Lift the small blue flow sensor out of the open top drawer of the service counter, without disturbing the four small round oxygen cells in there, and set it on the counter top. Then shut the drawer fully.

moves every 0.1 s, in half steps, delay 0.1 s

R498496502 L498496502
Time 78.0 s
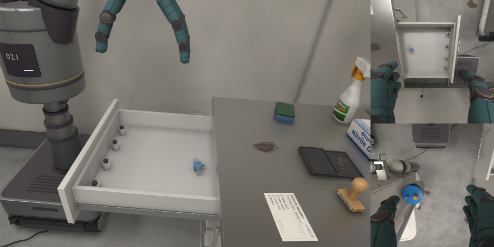C533 R330560368500600501600500495202t500381732i537616735m500616735r463616735e287419457 L473553427500600500400499506202t500620732i537383734m500383734r463383734e437399509

Li500497499r500497499
Li500483493r500483493
Li500472487r500472487
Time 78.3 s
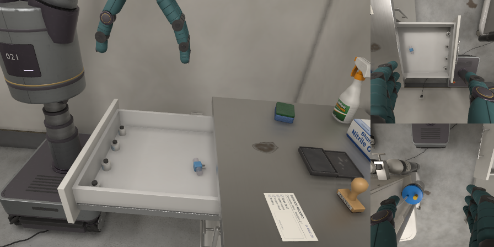C533 R330560368500600501600500495202t500381732i537616735m500616735r463616735e287419457 L473553427499600500400499506202t500620732i537381734m500383734r463381734e437399509

Li500463478r500463478
hold
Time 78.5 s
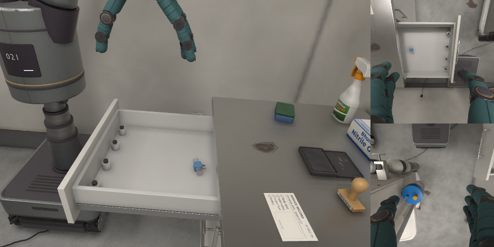C533 R330560368500600501600500495202t500381732i537616735m500616735r463616735e287419457 L474553427499600500400499506202t500620732i537361725m500383734r463361725e437399509

Li500480485r500480485
hold
